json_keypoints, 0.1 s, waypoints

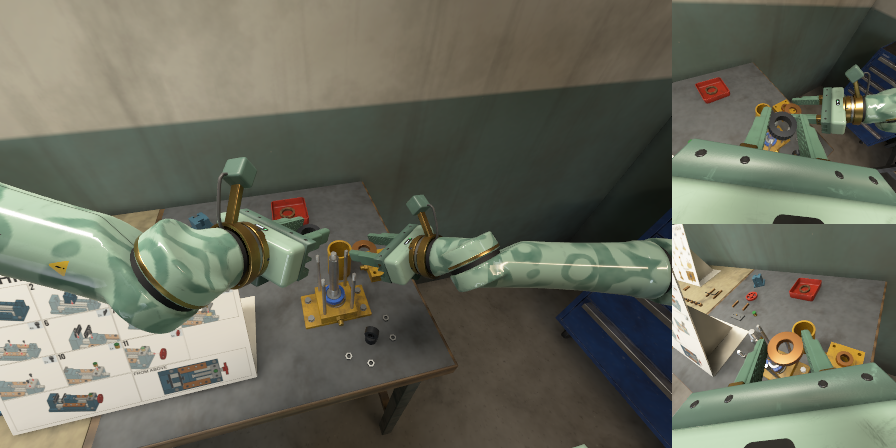R 477 -156 205, 70 51 -50, 59 -81 0, 48. L 426 -45 324, 62 -62 -48, -71 -70 0, 36. Base. Head -13 44. Camera 127 -18 621, 71 -16 -69, -22 -98 0
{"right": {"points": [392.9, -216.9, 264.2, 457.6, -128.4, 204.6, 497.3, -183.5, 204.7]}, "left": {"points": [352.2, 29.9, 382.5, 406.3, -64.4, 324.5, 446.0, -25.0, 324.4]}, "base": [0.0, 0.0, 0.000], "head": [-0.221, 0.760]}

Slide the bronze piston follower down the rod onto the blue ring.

{"right": {"points": [398.4, -184.4, 289.4, 455.5, -91.5, 231.5, 495.0, -133.9, 231.4]}, "left": {"points": [351.6, 29.5, 382.6, 419.0, -51.7, 324.6, 433.1, -37.5, 324.5]}, "base": [-0.3, 0.1, -0.001], "head": [-0.226, 0.760]}
